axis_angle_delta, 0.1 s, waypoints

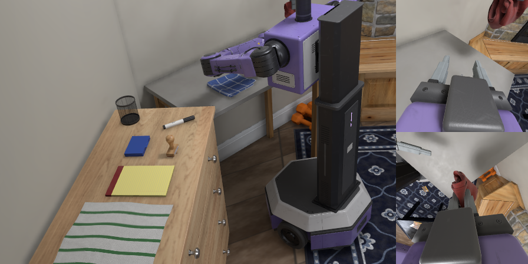R 383 -383 309, 1 0 -100, 78 -62 0, 16. L 409 -237 191, 41 -86 -31, -90 -43 -1, 58. Base. Camera -812 1447 1093, 62 -54 -57, -72 -68 -14

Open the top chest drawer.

right position: 0.0 -1.4 -0.6; rotation: -0.24 -0.44 -0.87 0.1; gripper: 0.8
left position: 0.0 -1.1 -0.6; rotation: 0.38 0.88 -0.29 0.3
base: -0.9 0.0 9.0
